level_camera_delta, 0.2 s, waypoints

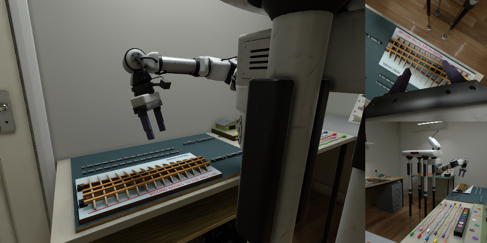R -83 178 600, 27 96 -7, -28 1 -96, 80. Base. Camera 388, 0 24 97, 100 0 0

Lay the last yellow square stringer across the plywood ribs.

R499501501500452505500 B500500500
